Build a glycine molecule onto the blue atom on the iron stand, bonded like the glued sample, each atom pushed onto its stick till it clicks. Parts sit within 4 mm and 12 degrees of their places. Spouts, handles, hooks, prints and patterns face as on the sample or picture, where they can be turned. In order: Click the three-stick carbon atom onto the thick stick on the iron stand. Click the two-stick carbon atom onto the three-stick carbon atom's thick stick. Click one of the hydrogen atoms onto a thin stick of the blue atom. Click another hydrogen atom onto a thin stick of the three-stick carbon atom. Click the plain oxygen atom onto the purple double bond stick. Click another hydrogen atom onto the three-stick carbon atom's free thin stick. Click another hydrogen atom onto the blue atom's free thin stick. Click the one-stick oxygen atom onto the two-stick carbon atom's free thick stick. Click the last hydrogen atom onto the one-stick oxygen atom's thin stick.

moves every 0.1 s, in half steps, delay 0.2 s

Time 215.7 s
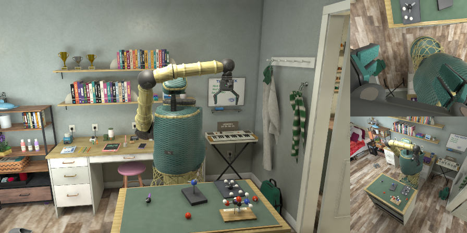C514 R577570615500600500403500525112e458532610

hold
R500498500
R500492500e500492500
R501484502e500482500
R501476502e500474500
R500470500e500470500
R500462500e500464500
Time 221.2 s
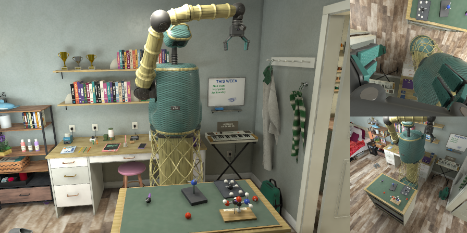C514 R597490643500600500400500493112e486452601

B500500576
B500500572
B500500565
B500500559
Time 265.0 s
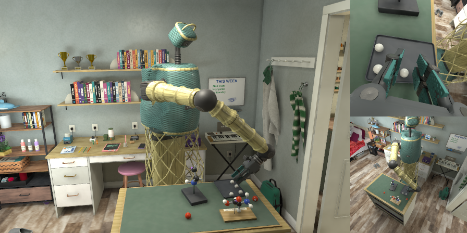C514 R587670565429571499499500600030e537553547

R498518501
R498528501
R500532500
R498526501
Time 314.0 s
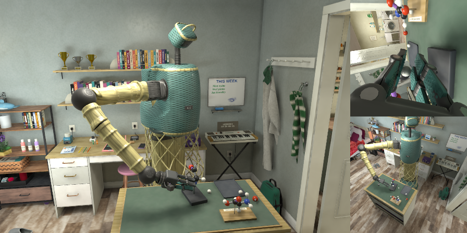C514 R517656524591535522460587529021e388548540

R500498500
R498498501
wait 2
R500498500500500500510
R500498500500500500509
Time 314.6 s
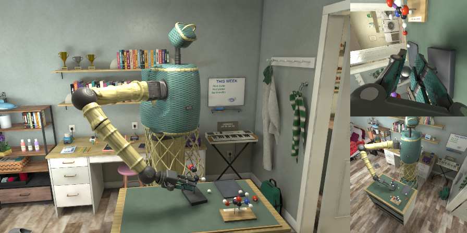C514 R517656524591536521459587528021e388548540

hold
R500500500
hold
hold
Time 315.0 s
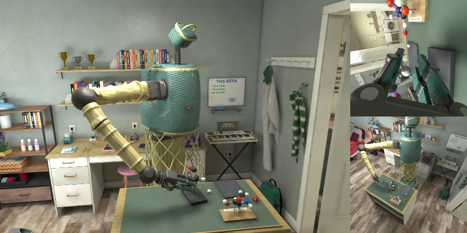C514 R517656523591535521459587529030e388548540

hold
R492496496499500503500
R481492487496502508500
R466484475494506513500
R456476468489510518500
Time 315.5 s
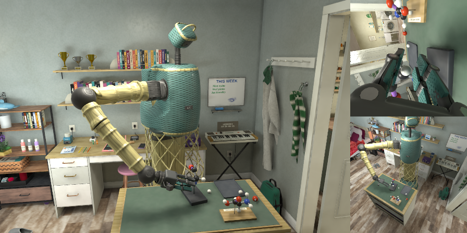C514 R515655522590538520457586528030e387546541

R457468466487512525500e470438529
R466464467486514528500e479434526
R489460474485514530500e506420513
R515456487485514530500e539400497
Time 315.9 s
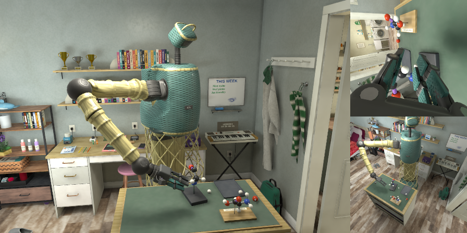C514 R506649515584554508446581525030e381533547

R540456501485516530500
R562460515484516533500
R577468527484516533500
R587472532484516533500e645406468
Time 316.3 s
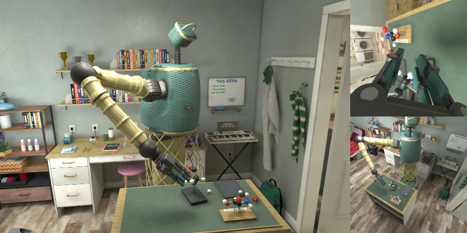C514 R513640514570571492432570524030e394512545

R592480537483516531500e648430470
R596488542483514531500e642458470
R597494544485514530500e637486469
R596498542485516530500e635508468
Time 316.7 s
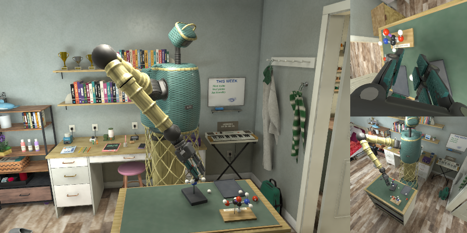C514 R532635522550583475420555525030e425497538

R597506544484514528500e634530466
R597512545484514528500e634552466
R596518542484514528500e633570468
R592524541484516528500e632588473
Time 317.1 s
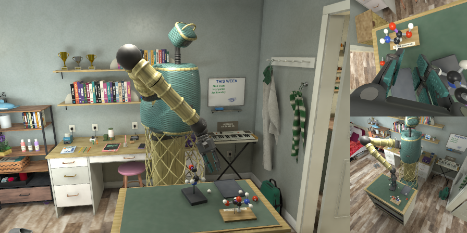C514 R553636531527588461413539529030e455502531

R585532539484514528500e636590484
R575538536485514526500e647564506
R573546535485514526500e663546526
R568556532484514527500e663548538
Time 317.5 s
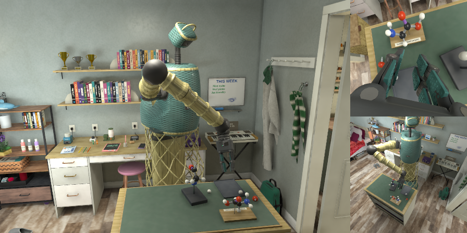C514 R571643540502587450409523536030e486519528

R561568530484514527500
R550576523484514527500
R537576517485512526500
R523568513488510521500
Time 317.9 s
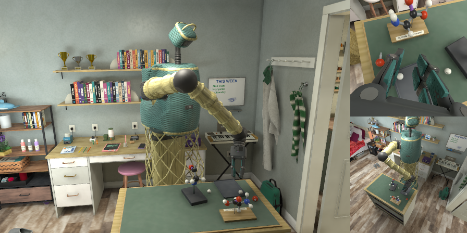C514 R585657546479579442411509544030e519531538

R513550508491506516500
R505532503494504508500
R502516499497502503500
hold
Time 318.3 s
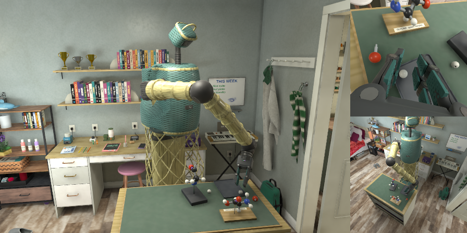C514 R588669548466571439413501549030e533543545

hold
hold
R501506502
R499512503
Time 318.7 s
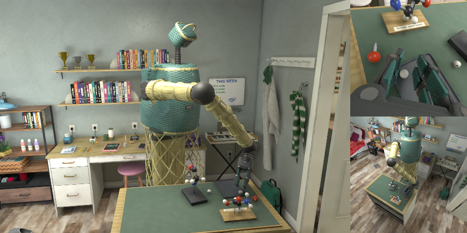C514 R589670548466571438413501549030e534544545

R499520503
R498526501
R500524500
R500514500
